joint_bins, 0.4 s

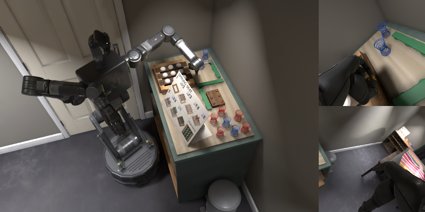R joints -10 145 39 114 -63 58 -124, 398 -175 463, 0 0 -100, 100 0 0, 96, tips 15 -12 123, 21 106 124, 4 106 125, -13 107 122, -28 104 102. L joints 71 98 -94 99 68 -99 149, 187 642 106, -1 1 -100, 82 -57 -2, 3, tips 18 -35 106, 18 -61 107, 6 -45 62, -10 -43 56, -22 -42 51. Torso joints 369. Base. Camera 1188 -463 1607, -50 36 -79, 66 75 -8

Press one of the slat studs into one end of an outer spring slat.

128 128 128 128 128 127 128 255 128 128 128 128 128 128 128 128 128 128 128 128 128 128 128 130 174 114 137 133 140 125 0 128 128 128 128 128 128 128 128 128 128 128 128 128 128 128 129 128 128 128
